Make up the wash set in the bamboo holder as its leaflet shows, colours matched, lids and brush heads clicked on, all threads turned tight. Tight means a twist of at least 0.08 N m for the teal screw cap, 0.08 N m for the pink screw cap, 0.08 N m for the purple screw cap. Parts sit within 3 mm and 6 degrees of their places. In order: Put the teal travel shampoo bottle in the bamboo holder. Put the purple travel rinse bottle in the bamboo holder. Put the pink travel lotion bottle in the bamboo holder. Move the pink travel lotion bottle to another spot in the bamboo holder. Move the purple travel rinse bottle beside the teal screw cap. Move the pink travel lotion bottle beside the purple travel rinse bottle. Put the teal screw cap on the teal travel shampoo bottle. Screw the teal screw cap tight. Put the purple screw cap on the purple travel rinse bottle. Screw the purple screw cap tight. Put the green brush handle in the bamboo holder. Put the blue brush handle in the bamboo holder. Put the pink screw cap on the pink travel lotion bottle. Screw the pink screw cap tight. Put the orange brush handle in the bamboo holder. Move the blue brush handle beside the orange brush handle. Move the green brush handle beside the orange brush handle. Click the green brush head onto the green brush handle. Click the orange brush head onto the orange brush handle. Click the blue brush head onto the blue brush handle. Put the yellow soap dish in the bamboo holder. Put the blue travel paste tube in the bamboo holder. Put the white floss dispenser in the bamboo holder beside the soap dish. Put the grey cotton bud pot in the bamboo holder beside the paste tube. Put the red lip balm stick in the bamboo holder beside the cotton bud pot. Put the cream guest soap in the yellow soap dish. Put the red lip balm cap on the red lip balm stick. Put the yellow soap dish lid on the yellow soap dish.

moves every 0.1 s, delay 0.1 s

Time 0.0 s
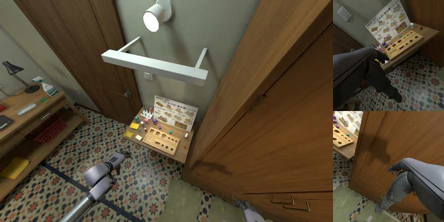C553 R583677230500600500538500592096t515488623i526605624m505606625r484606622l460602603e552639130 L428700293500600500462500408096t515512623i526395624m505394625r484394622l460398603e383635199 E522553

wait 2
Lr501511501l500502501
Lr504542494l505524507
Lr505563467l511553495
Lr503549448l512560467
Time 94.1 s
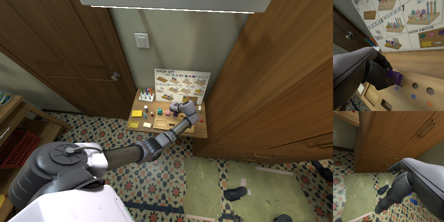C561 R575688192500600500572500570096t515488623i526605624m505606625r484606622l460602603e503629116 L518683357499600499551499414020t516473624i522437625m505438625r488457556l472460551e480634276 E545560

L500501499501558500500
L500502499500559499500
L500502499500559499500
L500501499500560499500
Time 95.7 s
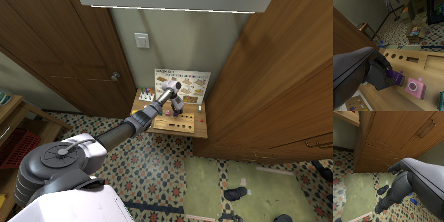C561 R575688192500600500572500570096t515488623i526605624m505606625r484606622l460602603e503629116 L518683356499600501431499572023t516474624i522436625m505437625r488457556l472460551e466622307 E545560

Li500499500m500499500
L500501500500496500500t500502500i500497500m500497500
L500501500500478500500t500506500i501493500m500491500r500501503l500501502
L500500500500457500500t500505500r500501505l500501504
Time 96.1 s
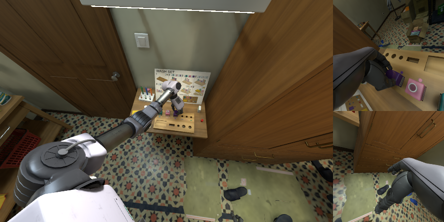C561 R575688192500600500572500570096t515488623i526605624m505606625r484606622l460602603e503629116 L518684356499600500427499568027t516476624i522433625m505434625r488457556l472460551e466623307 E545560

L499500499500445500500t500502500m500496500r500501505l500501504
L501500499501443499500t499499500i500499500r500501505l500501505
L502500501501442499500r500501504
L502499501501442499500r500501504l500501503
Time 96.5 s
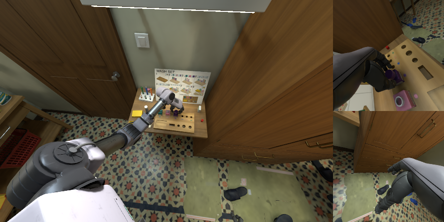C561 R575688192500600500572500570096t515488623i526605624m505606625r484606622l460602603e503629116 L518684356498600500400498501036t515479624i523428625m505429625r489459563l473461557e452636295 E545560

L501499501501442499500t500499500l500501502
L501499500502442499500
L501499501502443500500
L501499501501443501500
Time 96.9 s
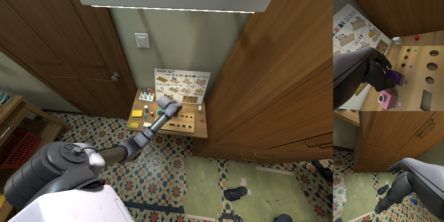C561 R575688192500600500572500570096t515488623i526605624m505606625r484606622l460602603e503629116 L518684357500600499431499427035t515478624i523428625m505429625r489460566l473462559e453644277 E545560

L501500501501442501500
L501499501502442501500
L500499501502442501500
L500499501501442501500
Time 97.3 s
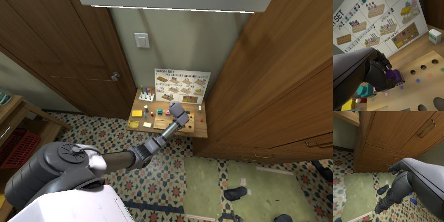C561 R575688192500600500572500570096t515488623i526605624m505606625r484606622l460602603e503629116 L518684357500600499506499400034t515478624i523428625m505429625r489460566l473462559e467643269 E545560

L500499501501443501500
L500498501501445502500
L500498500501461502500
L499498500500478501500
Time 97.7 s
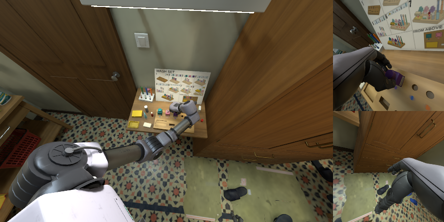C561 R575688192500600500572500570096t515488623i526605624m505606625r484606622l460602603e503629116 L518684357500600500574500432034t515478624i523428625m505429625r489460566l473462559e481633277 E545560

L499499499499492501500
hold
hold
L500500500500500500500
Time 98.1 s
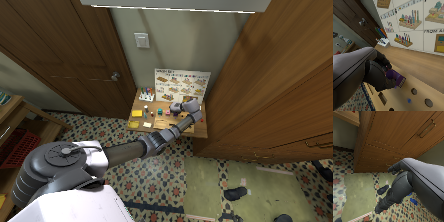C561 R575688192500600500572500570096t515488623i526605624m505606625r484606622l460602603e503629116 L518683357499600500581501442034t515478624i523428625m505429625r489460566l473462559e485629281 E545560

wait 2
L502500501t500497500i500504500m500503500
L503499501t500495500i500505500m500505500
L503499500i500505500m500505500
Lt500496500i500505500m500505500
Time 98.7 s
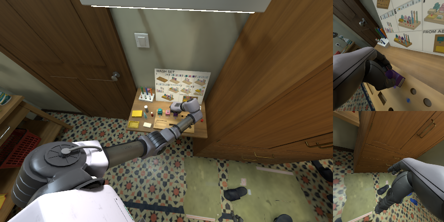C561 R575688192500600500572500570096t515488623i526605624m505606625r484606622l460602603e503629116 L519683358499600500581501442027t515474624i522432625m505432625r489460566l473462559e486628282 E545560

Lt500496500i500505500m500505500
Lt500501500i499505500m500499500
Lt500498500i500501500m500501500
L500501500500504500500t501491498i500503499m500504499r500500499l500500499
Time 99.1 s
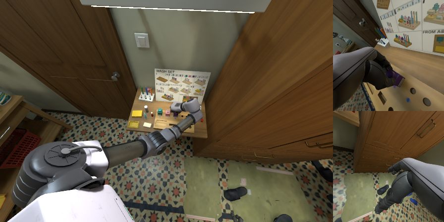C561 R575688192500600500572500570096t515488623i526605624m505606625r484606622l460602603e503629116 L519683357499600500581501442024t515474625i522437626m505434626r489460566l473462559e486628282 E545560

L500501500500523500500t501484496i500506498m500507498r500500497l500500497
L500501499500544500500t501488497i500505498
L499501497499557500500t501487496i500506498m500507497r500500497l500500498
L499501498500558500500t501486496i499507498m500508497r500500497l500500498
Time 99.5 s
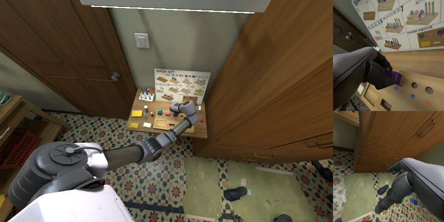C561 R575688192500600500572500570096t515488623i526605624m505606625r484606622l460602603e503629116 L519683357499600500551500414021t515472624i522436625m505435626r489460563l473462557e480634276 E545560

L500501499500558499500t501484495i499508497l500500498
L500500499500558499500t501482494i499509497m500509496r500500497l500500498
L499500499500559499500l500499498
L499500499500559499500t501483495r500499497l500499498
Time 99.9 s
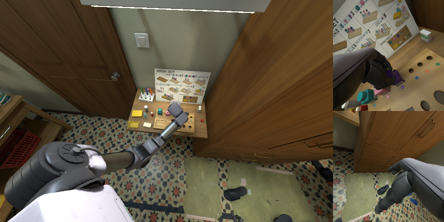C561 R575688192500600500572500570096t515488623i526605624m505606625r484606622l460602603e503629116 L519683357498600500472499404020t515471624i522437625m505435625r489459560l473462554e465643269 E545560

L498500500499560499500l500499498
L498500500499559499500
L499500500499560499500r500499498l500499498
L499500500499559499500
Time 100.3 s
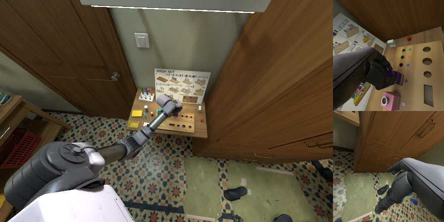C561 R575688192500600500572500570096t515488623i526605624m505606625r484606622l460602603e503629116 L518683357498600501410499457020t515471624i522437625m505435625r488458557l473461552e451643280 E545560

L499500500498559499500
L498500501498558499500
L499500502498557500500
L499500502498555500500t500486496i499507498m500507497r500499500l500499500
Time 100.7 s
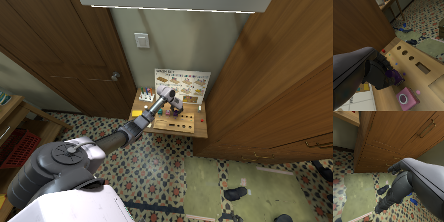C561 R575688192500600500572500570096t515488623i526605624m505606625r484606622l460602603e503629116 L518684356499600501407498537020t515471624i522437625m505436625r488458556l472460551e453634297 E545560

L500499500498537500500t500495499i500503499m500503499r500499500
L500499498499515500500t500501500i500499500m500500501r500501500l500501500
Lm500499500r500501500l500501500
Li500499500
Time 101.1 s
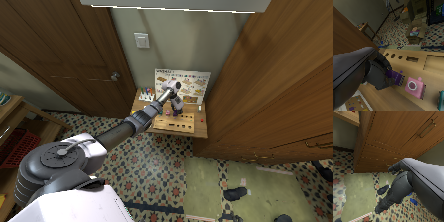C561 R575688192500600500572500570096t515488623i526605624m505606625r484606622l460602603e503629116 L518683357499600500431499572023t515473624i522436625m505434626r488458556l472460551e467622307 E545560

L500500501t500501500i500499500m500499499
L500500501500497500500t500502500i500497500m500497500
L500500500500479500500t500505500i501494500m500495500r500501503l500501502
L500501499500458500500r500501505l500501504
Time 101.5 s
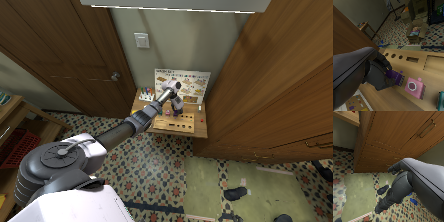C561 R575688192500600500572500570096t515488623i526605624m505606625r484606622l460602603e503629116 L518683357499600500428499569027t515475624i522433625m505432625r488458556l472461551e466622307 E545560

L499501498500446500500t500502500r500500506l501502505
L501500498501443499500r500501506l500501505
L503499499501442499500r500501505l500500504
L502500499501442499500l500500503
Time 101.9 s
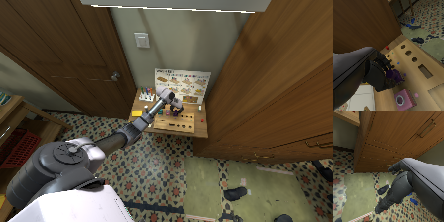C561 R575688192500600500572500570096t515488623i526605624m505606625r484606622l460602603e503629116 L518683357498600500400498502034t515478624i523429625m505429625r489459563l473463557e452636295 E545560

L502500499501442499500r500500502
L502500500501442500500l500500501
L502500500501442500500
L502500501502443500500
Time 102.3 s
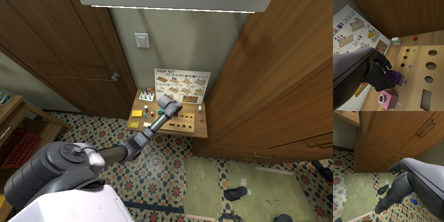C561 R575688192500600500572500570096t515488623i526605624m505606625r484606622l460602603e503629116 L518683357499600498430498428034t515478624i523429625m505429625r489460566l473463559e453644278 E545560

L501500501502443501500
L501500501501442501500
L502499501501442501500
L502499501501442502500
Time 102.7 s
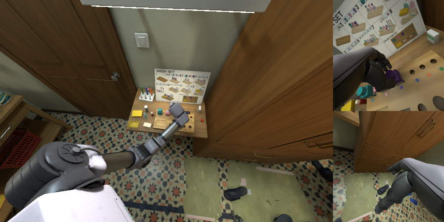C561 R575688192500600500572500570096t515488623i526605624m505606625r484606622l460602603e503629116 L519684357500600499503499400034t515478624i523429625m505429625r489460566l473462559e466643269 E545560

L501499501501442502500
L500499502501443501500
L499498501501459501500
L499498501501478502500
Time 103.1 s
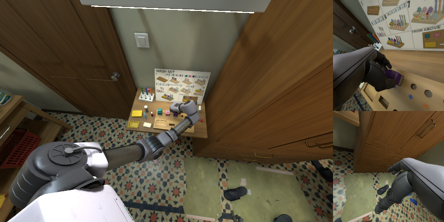C561 R575688192500600500572500570096t515488623i526605624m505606625r484606622l460602603e503629116 L519684358501600500573500432034t515478624i523429625m505429625r489460566l473462559e482633277 E545560

L499500499500491501500
hold
hold
hold
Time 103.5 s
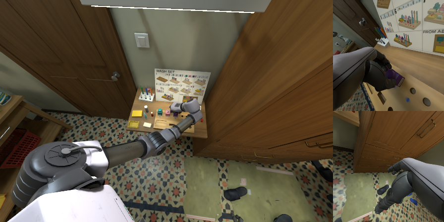C561 R575688192500600500572500570096t515488623i526605624m505606625r484606622l460602603e503629116 L519683357500600500581500442034t515478624i523429625m505429625r489460566l473462559e486628281 E545560

hold
Lt500497500i500502500m500503500
L500500501t500495500i500504500m500505500
hold
Lt500496500i500504500m500505500
Lt500496500i500504500m500505500
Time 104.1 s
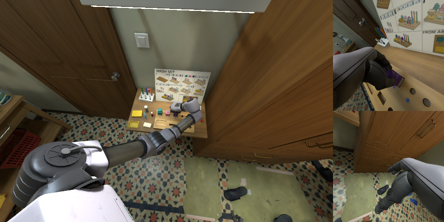C561 R575688192500600500572500570096t515488623i526605624m505606625r484606622l460602603e503629116 L519683358499600500581501442026t515473624i522433625m505433625r489460566l473462559e486628282 E545560

Lt500501500i500504500m500499500
Li500504500m500499500
L500500500500504500500i500504500
L501501499499524500500t500494499i500501500m500503499
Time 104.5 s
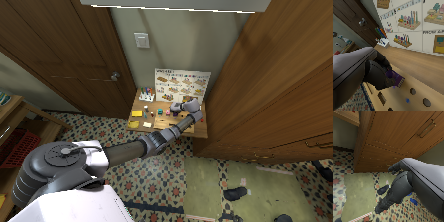C561 R575688192500600500572500570096t515488623i526605624m505606625r484606622l460602603e503629116 L519683358499600500581501441025t515474624i522437625m505433626r489460566l473462559e486628282 E545560

L501501498499545500500t501488497i500501499m500506498r500500497l500500498
L499502497500557500500i500502499
L498501498500558500500t500490497i500504498m500506498r500500497l500500497
L499501499500559500500t500489497i500506498m500507497r500500497
